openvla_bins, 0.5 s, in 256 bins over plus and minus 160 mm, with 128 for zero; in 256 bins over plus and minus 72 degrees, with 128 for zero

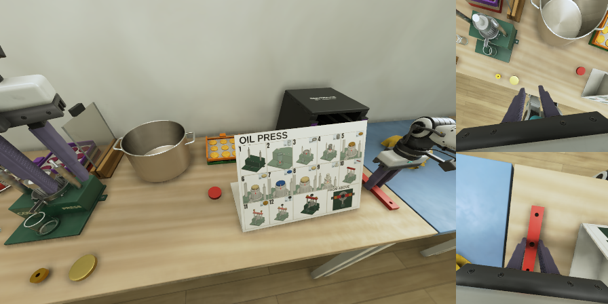R 562 129 590, 0 75 66, -99 10 -11, 30. L -301 50 283, 0 75 66, 82 -38 43, 36. Base. Head 0 41. Camera 501, 0 -75 -66

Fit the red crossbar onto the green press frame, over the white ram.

128 103 105 128 128 128 43 128 128 128 128 128 128 71 128 128 128 128 128
